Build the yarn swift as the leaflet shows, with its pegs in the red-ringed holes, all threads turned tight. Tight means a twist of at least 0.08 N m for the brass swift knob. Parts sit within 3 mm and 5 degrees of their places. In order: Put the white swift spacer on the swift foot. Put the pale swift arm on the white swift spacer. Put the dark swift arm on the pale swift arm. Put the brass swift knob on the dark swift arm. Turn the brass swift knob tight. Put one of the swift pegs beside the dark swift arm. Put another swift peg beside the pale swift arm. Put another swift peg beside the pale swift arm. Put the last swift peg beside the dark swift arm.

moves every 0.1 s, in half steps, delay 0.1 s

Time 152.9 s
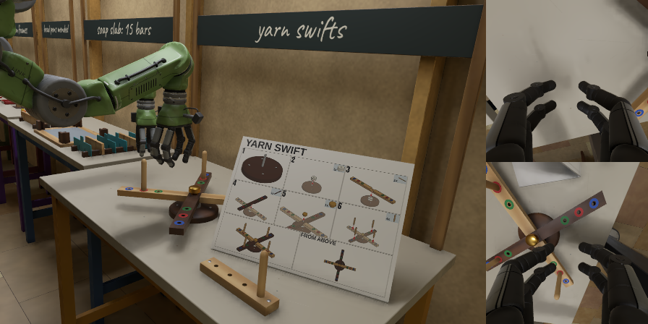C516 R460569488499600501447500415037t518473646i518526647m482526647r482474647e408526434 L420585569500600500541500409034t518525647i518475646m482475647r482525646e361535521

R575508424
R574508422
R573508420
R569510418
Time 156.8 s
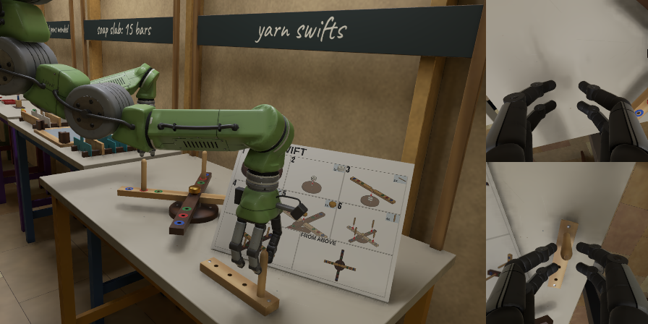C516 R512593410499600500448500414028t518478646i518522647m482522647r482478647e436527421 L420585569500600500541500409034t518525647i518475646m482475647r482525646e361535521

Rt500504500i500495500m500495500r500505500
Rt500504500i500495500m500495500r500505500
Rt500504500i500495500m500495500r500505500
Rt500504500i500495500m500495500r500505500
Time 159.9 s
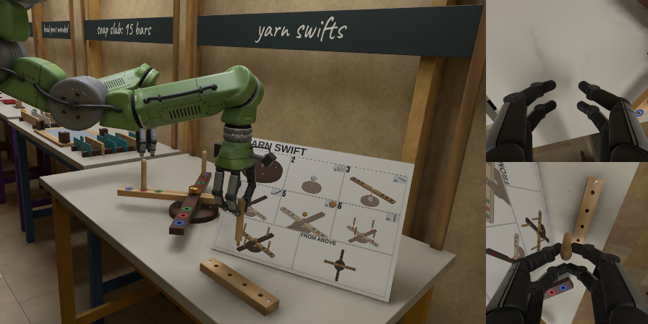C516 R499578440500600499448499414009t518487646i518512645m482504645r482495645e424526429 L420585569500600500541500409034t518525647i518475646m482475647r482525646e361535521

R439484589
R431486582
R423490577
R420494570
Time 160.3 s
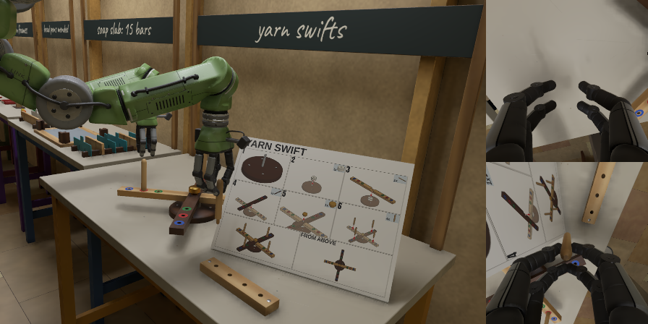C516 R485575459501600499448500414009t518488646i518512645m482504645r482495645e415526431 L420585569500600500541500409034t518525647i518475646m482475647r482525646e361535521

R420498563
R427502555
R439506544
R453510532
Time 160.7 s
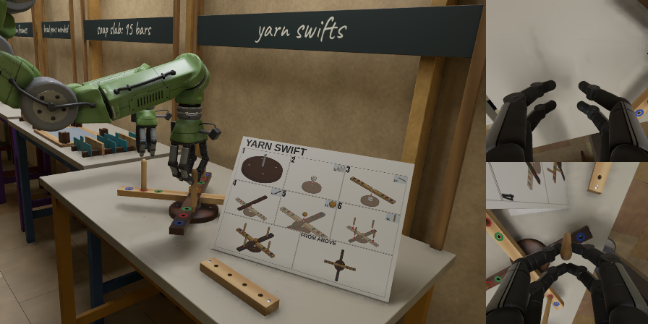C516 R469575473501600499448500414009t518488646i518512645m482504645r482495645e407528430 L420585569500600500541500409034t518525647i518475646m482475647r482525646e361535521

R471512518
R486514508
R494510501
R497506499
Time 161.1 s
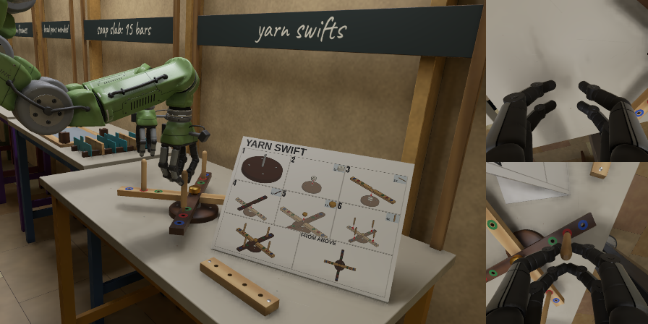C516 R464578476500600499448500414009t518488646i518512645m482504645r482495645e404529429 L420585569500600500541500409034t518525647i518475646m482475647r482525646e361535521

hold
hold
hold
R499500498
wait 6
R499500498
hold
hold
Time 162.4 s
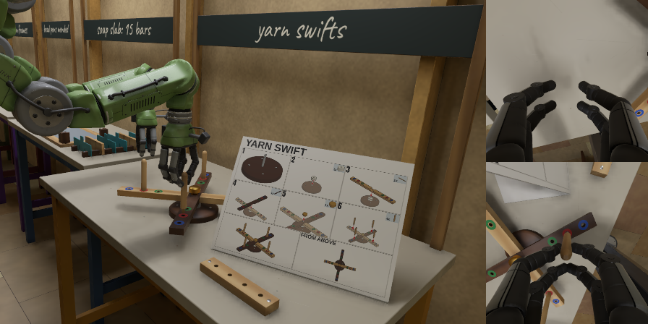C516 R464578476500600500448500414009t518488646i518512645m482504645r482495645e404530429 L420585569500600500541500409034t518525647i518475646m482475647r482525646e361535521

R499498498
hold
R497500499
R497502499
R499504498
R499508498
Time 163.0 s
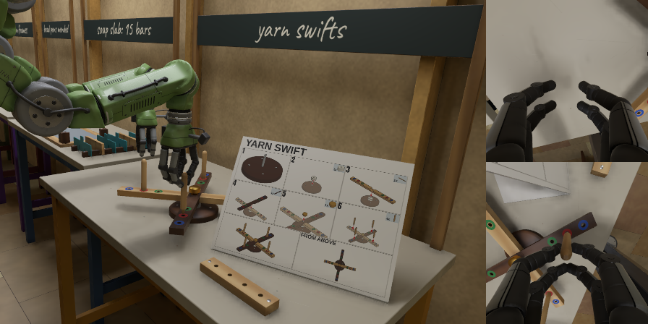C516 R464579476500600500448500414009t518488646i518512645m482504645r482495645e404530429 L420585569500600500541500409034t518525647i518475646m482475647r482525646e361535521

R499510498
R499508498502500499500
R497508495506500499500
R496508493508500498500
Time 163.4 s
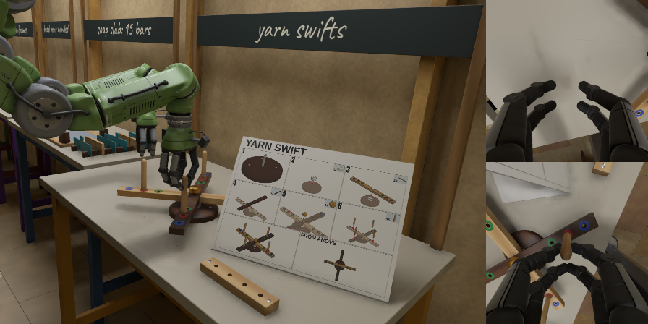C516 R464581476501600501448501414009t518488646i518512645m482504645r482495645e404531429 L420585569500600500541500409034t518525647i518475646m482475647r482525646e361535521

R497508490508500498500
R497510490509500500500
R499510494507500501500
R498512496t500528484
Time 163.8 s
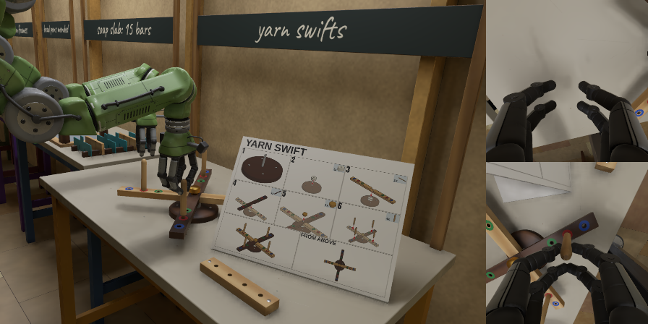C516 R464583475501600507448507415009t518488646i518512645m482504645r482495645e401533427 L420585569500600500541500409034t518525647i518475646m482475647r482525646e361535521

R499510498
R497512499
R497512499
R499512498
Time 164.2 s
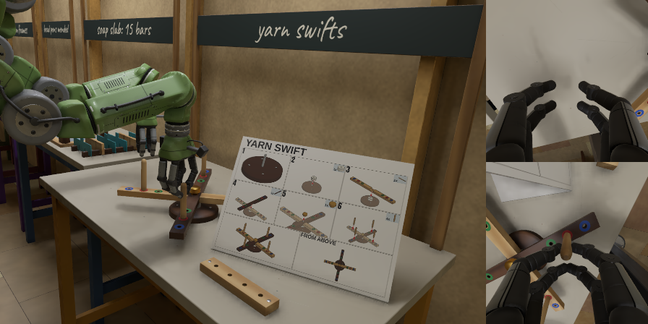C516 R464585475501600508449507415009t518488646i518512645m482504645r482495645e401534426 L420585569500600500541500409034t518525647i518475646m482475647r482525646e361535521

R499510498
R499508498
R496508497500500500500
hold
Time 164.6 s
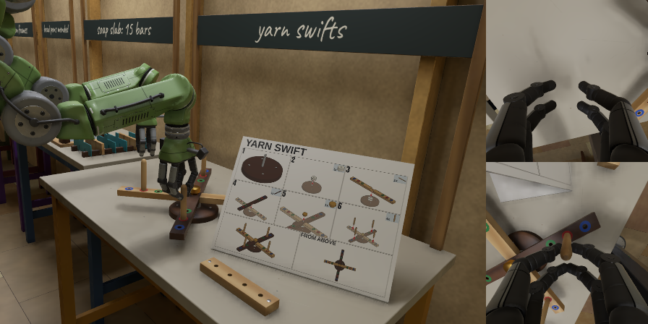C516 R464586475502600508449507415008t518488646i518512645m482504645r482495645e401534426 L420585569500600500541500409034t518525647i518475646m482475647r482525646e361535521

hold
R498504501498500501500
R497500504495500503500
R498496505492500502500
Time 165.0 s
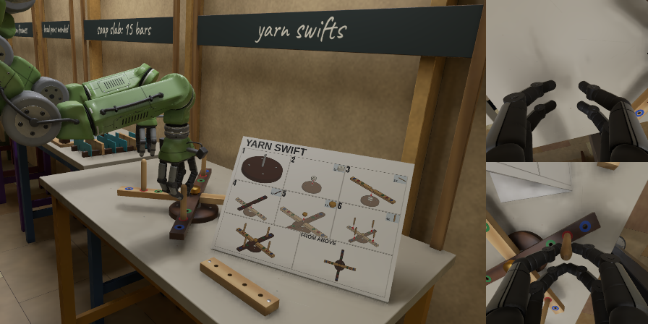C516 R464586475502600507448507415009t518488646i518512645m482504645r482495645e400534426 L420585569500600500541500409034t518525647i518475646m482475647r482525646e361535521

R498494505494500501500
R499494503496500500500
R496494502
R488496502498506501500
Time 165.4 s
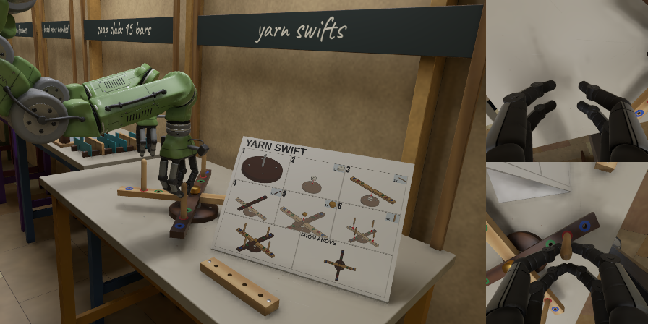C516 R464585476501600502448502414009t518488646i518512645m482504645r482495645e402533428 L420585569500600500541500409034t518525647i518475646m482475647r482525646e361535521

R479498502498514501500
R477500503500518500500
R476500506500518500500
R476498506500518500500
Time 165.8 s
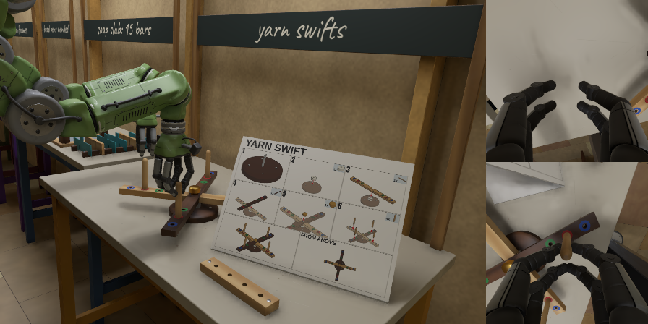C516 R460585477501600501440502420009t518488646i518512645m482504645r482495645e401534427 L420585569500600500541500409034t518525647i518475646m482475647r482525646e361535521

R476500506500518500500
R477500508501518502500
R478500510501518502500
R478498510500518500500
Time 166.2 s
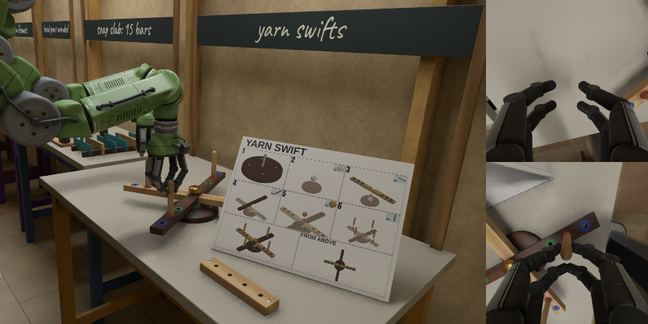C516 R455585479501600501430502429009t518488646i518512645m482504645r482495645e399534425 L420585569500600500541500409034t518525647i518475646m482475647r482525646e361535521

R478500510500518500500
R478500510500518500500
R479498511500518500500
R479500511500518500500
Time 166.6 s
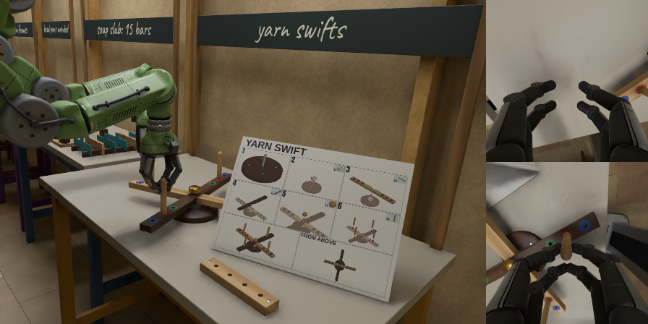C516 R451585481502600501421502439009t518488646i518512645m482504645r482495645e399535424 L420585569500600500541500409034t518525647i518475646m482475647r482525646e361535521

R480500513502518499500
R482500512503518501500
R482498512501518502500
R481498515500518500500i500459472
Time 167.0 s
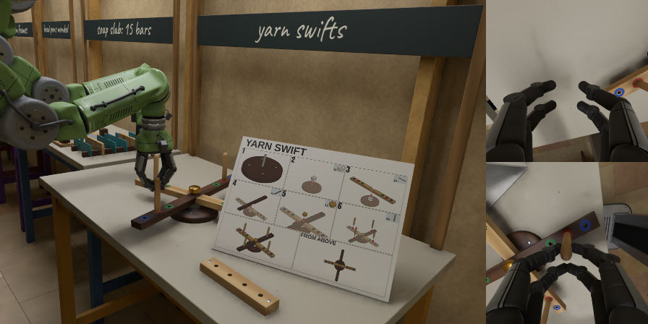C516 R446585484502600501412502452009t518488646i518512645m482504645r482495645e398536424 L420585569500600500541500409034t518525647i518475646m482475647r482525646e361535521

R482500517500518500500
R483500516500518500500
R483500516500518500500
R483500516501518502500
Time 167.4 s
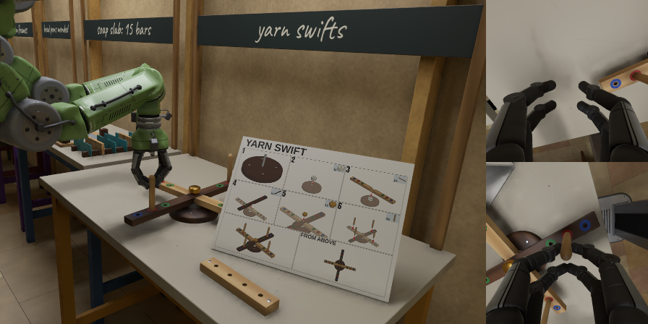C516 R443585488502600500407502463009t518487646i518512645m482504645r482495645e399537425 L420585569500600500541500409034t518525647i518475646m482475647r482525646e361535521

R485498515501518502500
R490498510
R495500503500504500500
hold
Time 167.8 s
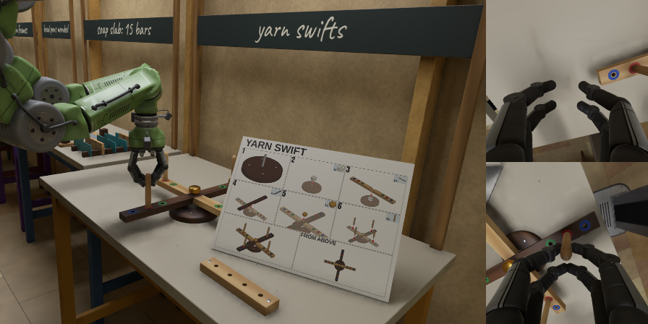C516 R441585490502600500404502473009t518487646i518512645m482504645r482495645e400538426 L420585569500600500541500409034t518525647i518475646m482475647r482525646e361535521

hold
Rt500522489i500467481m500470480r500530480
R499498498t500508497i500488495m500489495r500511495
R499496498501500502500t500499500i500500501m500501500r500499500
R499498498499500503500t500499500i500501500
R499498498t500499500i500501500m500501500r500499500
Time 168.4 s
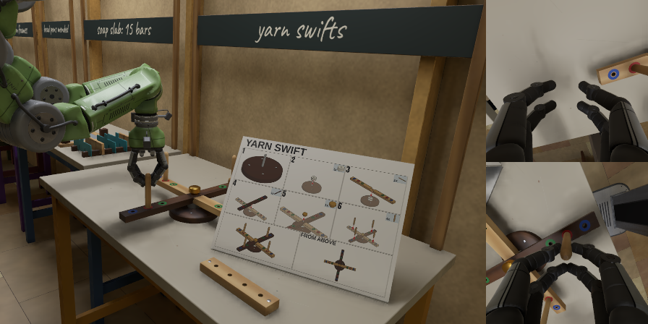C516 R441584490501600501404501473011t518486646i518513646m482506646r482494646e400538426 L420585569500600500541500409034t518525647i518475646m482475647r482525646e361535521

R499494498t500499499i500502499m500501499r500499499
R499488498t500495500i500505500m500507500r500493500
R499478498t500487500i500513500m500516501r500484501
R499464498t500483500i500517500m500522501r500479501
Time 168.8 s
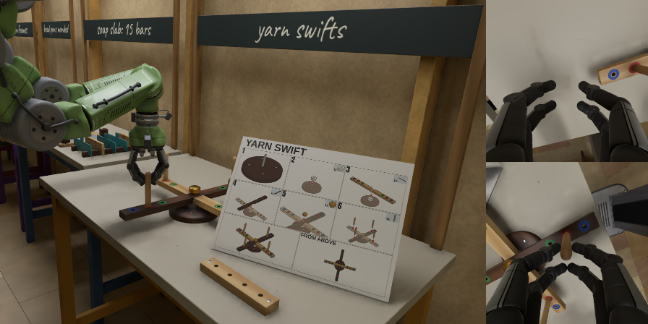C516 R441583490500600500404500473017t518483646i518516646m482508645r482491645e400537427 L420585569500600500541500409034t518525647i518475646m482475647r482525646e361535521

R497452499t500483500i500518500m500522500r500478500
R485448501t500490500i500511500m500515500r500485500
R466448504t500497500
R442456510
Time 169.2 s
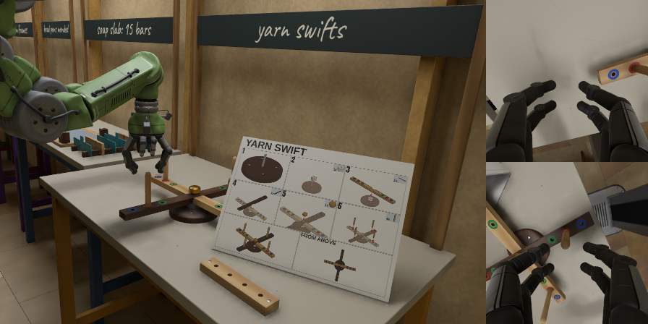C516 R439574490500600500404500473054t518464646i518534646m482532646r482468646e401533427 L420585569500600500541500409034t518525647i518475646m482475647r482525646e361535521

R423468516
R419482518m500501500
R424492518
R437496513
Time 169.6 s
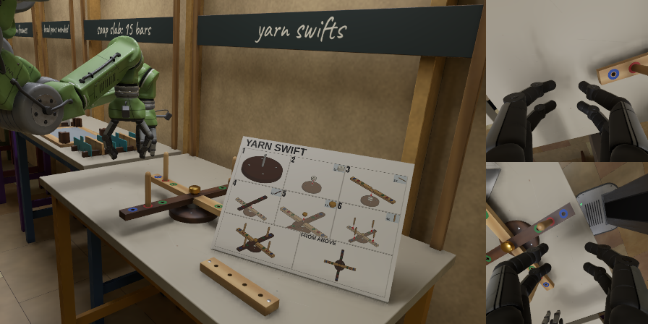C516 R425567494501600500404501473055t518464646i518536646m482535646r482465647e400529425 L420585569500600500541500409034t518525647i518475646m482475647r482525646e361535521

R451496510
R466498504
R479498502
hold
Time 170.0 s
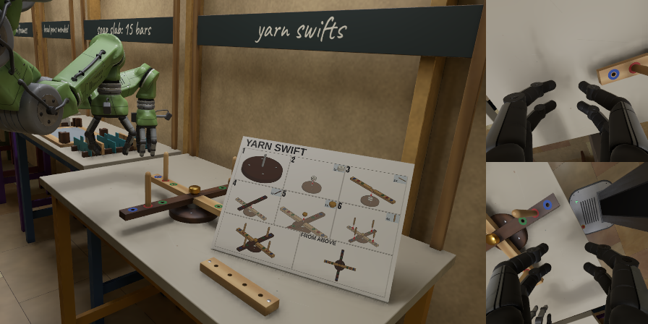C516 R414566496501600500404501473055t518464646i518536646m482535646r482465647e400530425 L420585569500600500541500409034t518525647i518475646m482475647r482525646e361535521

hold
hold
hold
hold
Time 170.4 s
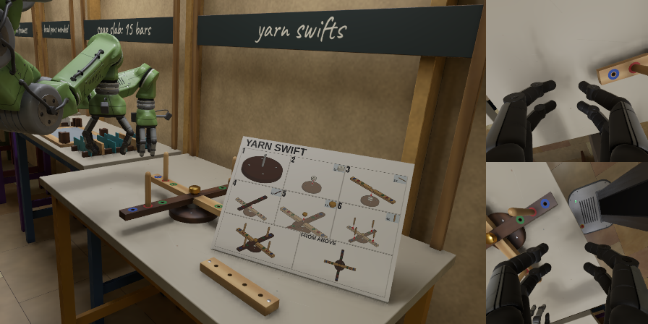C516 R413566497500600500404500473055t518464646i518536646m482535646r482465647e400530426 L420585569500600500541500409034t518525647i518475646m482475647r482525646e361535521

hold
hold
hold
hold
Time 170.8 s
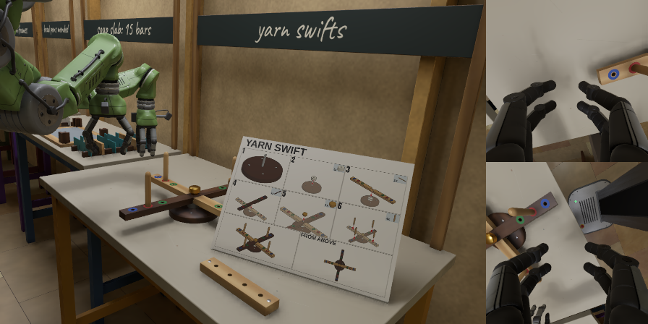C516 R413566497500600500404500473055t518464646i518536646m482535646r482465647e400530425 L420585569500600500541500409034t518525647i518475646m482475647r482525646e361535521

hold
hold
hold
hold
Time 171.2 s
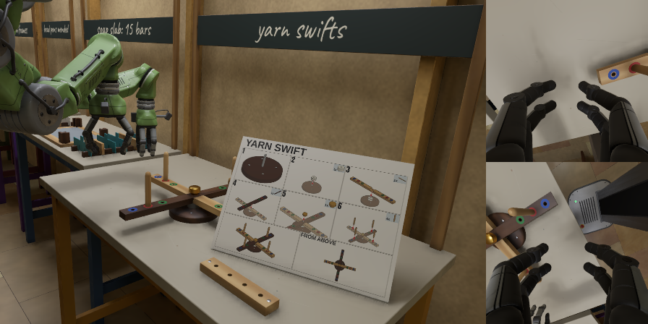C516 R413566497500600500404500473055t518464646i518536646m482535646r482465647e400530425 L420585569500600500541500409034t518525647i518475646m482475647r482525646e361535521

done
